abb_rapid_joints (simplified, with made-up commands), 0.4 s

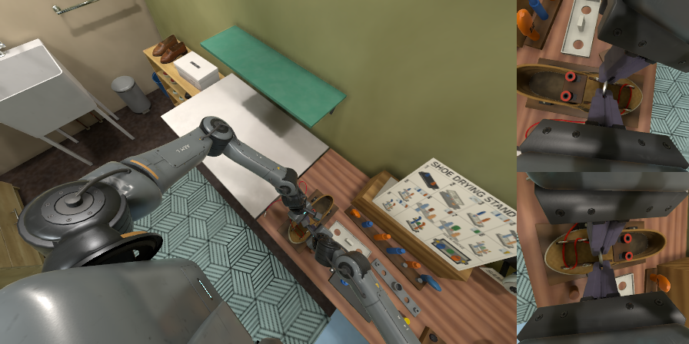R joints 48 36 -89 102 -35 -45 -152, 434 -65 126, 38 25 -89, 91 6 41, 4. L joints 61 25 -103 87 -33 -11 -131, 436 -21 118, 9 -51 -86, -99 -2 -10, 5. Torso joints 772. Base. Camera 201 43 922, 28 30 -91, 72 -69 0
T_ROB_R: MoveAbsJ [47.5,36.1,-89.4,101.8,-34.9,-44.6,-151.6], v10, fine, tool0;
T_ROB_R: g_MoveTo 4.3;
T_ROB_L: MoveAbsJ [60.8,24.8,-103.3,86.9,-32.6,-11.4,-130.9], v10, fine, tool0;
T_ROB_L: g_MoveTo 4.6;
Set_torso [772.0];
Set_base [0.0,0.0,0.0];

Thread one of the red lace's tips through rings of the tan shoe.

T_ROB_R: MoveAbsJ [47.5,36.2,-89.5,101.8,-34.4,-44.7,-151.8], v10, fine, tool0;
T_ROB_R: g_MoveTo 19.3;
T_ROB_L: MoveAbsJ [60.8,24.9,-103.3,87.0,-32.6,-11.3,-130.9], v10, fine, tool0;
T_ROB_L: g_MoveTo 0.3;
Set_base [0.0,-0.1,0.0];
